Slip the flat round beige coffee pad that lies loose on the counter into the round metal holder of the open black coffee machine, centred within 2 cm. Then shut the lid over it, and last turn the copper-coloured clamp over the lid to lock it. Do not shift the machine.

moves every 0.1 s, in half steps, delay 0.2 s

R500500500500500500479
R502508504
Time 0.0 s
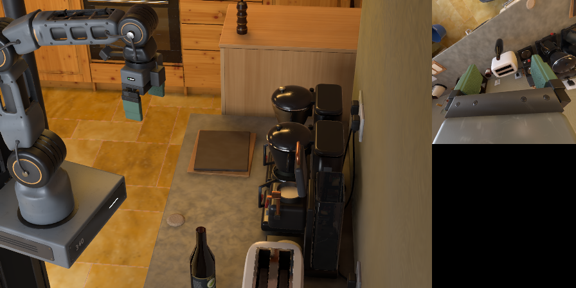C536 R458719583500600500539500592094e378689604

R501522512500498500500
R502546526500496500500
R503570540500494500500
R507586551500494500500
R506596555500492498500
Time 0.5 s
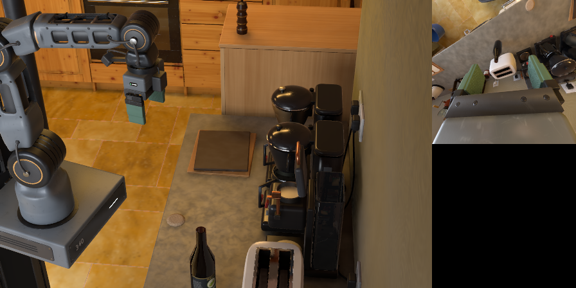C536 R458726587500600500537500593080e376689604

R506598557500492498500
R506598557500492500500
R508598557502492500500
R508600555502492500500
R506600555502492500500
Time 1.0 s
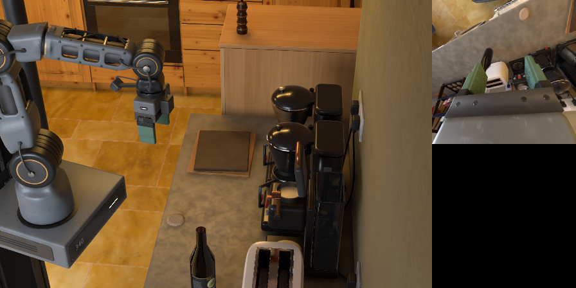C536 R460751602500600499531501595073e375689602

R506602553500492500500
R507604549500492498500
R505606544502492498500
R505606540502492500500
R506606536500492500500
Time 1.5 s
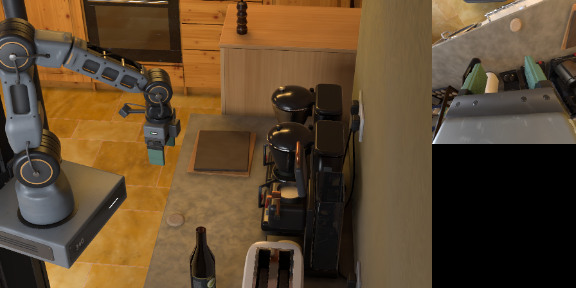C536 R461778615500600500524500597073e385689602

R506610532500492500500
R504612528500494500500
R504612524502494498500
R505614520502492498500
R503610514500492500500
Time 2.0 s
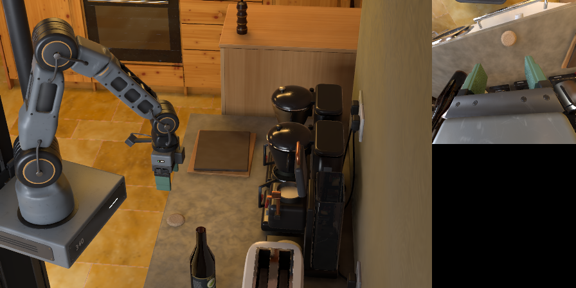C536 R462807624499600499518501598073e406692608

R503606512500494500500
R503586508
R502560506500496498500
R500532502
hold
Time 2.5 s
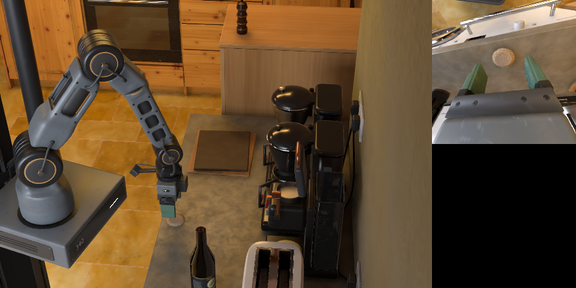C536 R463833627500600500512500599073e429704617

hold
hold
R500500500
R500504500
R498512496
R496522494
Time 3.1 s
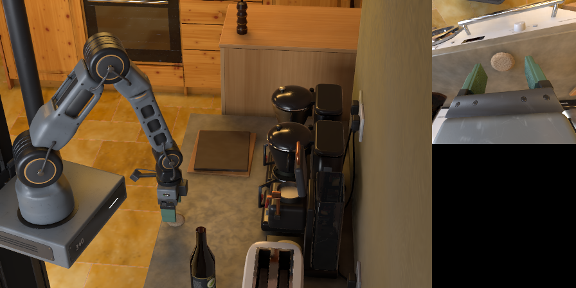C536 R463836628500600500511500599073e432707618

R496528494
R498530498500500500483
R498528500
R498524500
R500514500
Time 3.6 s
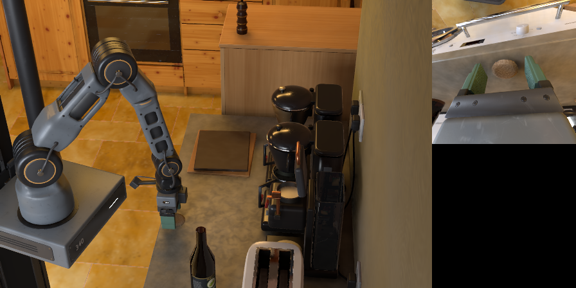C536 R462842627500600500511500599073e436711619

R500506498500500500476
hold
hold
hold
hold
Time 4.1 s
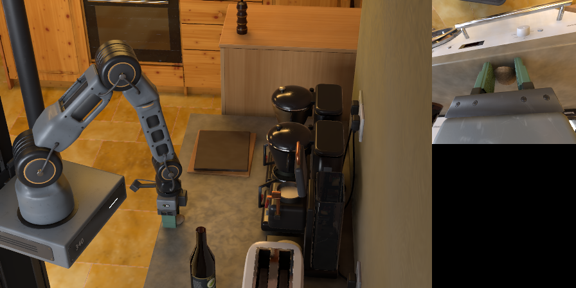C536 R462844626500600500511500599039e438713619

R500496500
R500482500
R502456500
R502432498
R508414495
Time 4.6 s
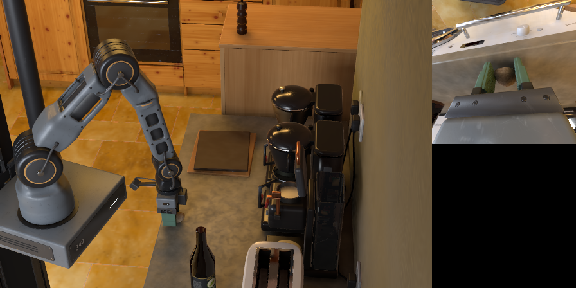C536 R462842627500600500511500599038e437711619

R515404489
R523396486
R527396484
R533398480500500500500
R540400477500500498500
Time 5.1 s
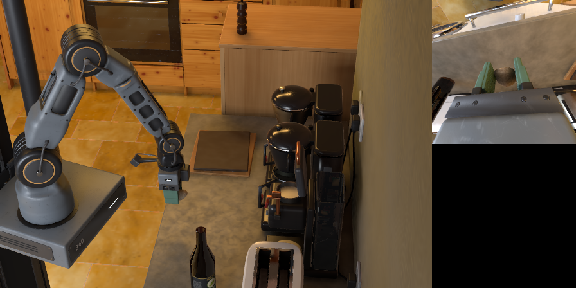C536 R466818624501600500511500599038e421698612

R546402473500500496500
R552406471498500494500
R560412466499500492500
R567420462499500492500
R573430457499500490500
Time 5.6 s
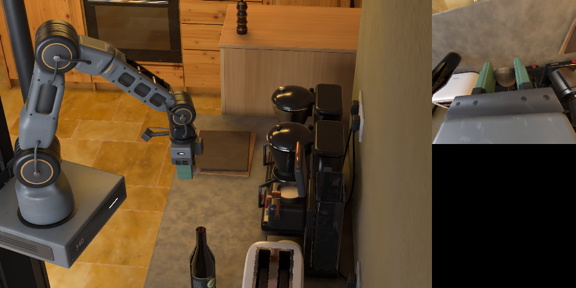C536 R477792618504600500511500599038e408692606

R579438455497500486500
R583446452497500484500
R588452450497500484500
R592462448497500482500
R596470448497500482500
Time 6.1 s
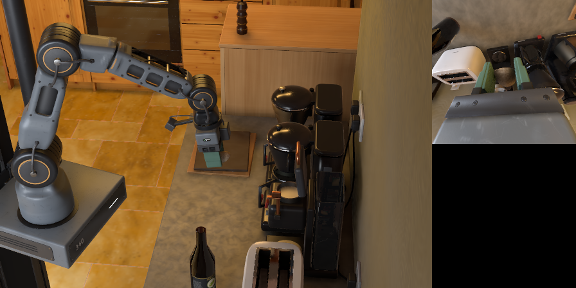C536 R497775606515599498511500599038e410693603

R594480448499500480500
R589488452499500480500
R571492461497500484500
R550496471497500488500
R529498484
